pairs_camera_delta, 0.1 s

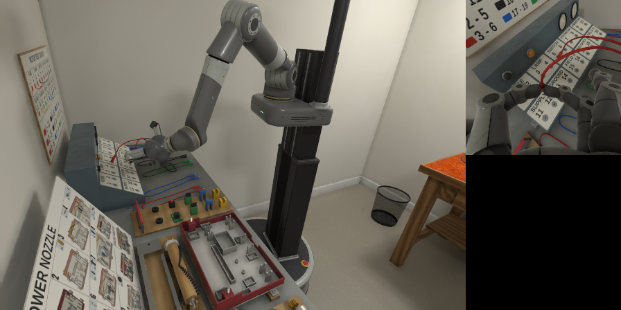R -384 12 948, -88 27 39, 39 -5 92, 4, tips 0 -17 158, 30 95 176, 0 11 161, -30 94 176. Base. Camera 609, 6 -90 -43

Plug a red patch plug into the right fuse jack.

position x=-16 y=+24 z=-10 rotation rx=+4.5 ry=+0.3 rz=+7.1 grip=-4 thumb thumb_x=+0 thumb_y=+15 thumb_z=-10 index index_x=+0 index_y=+0 index_z=+0 middle middle_x=+0 middle_y=-22 middle_z=-15 ring ring_x=+0 ring_y=-1 ring_z=+0 | base forward=+0 left=+0 turn_left=+0.0
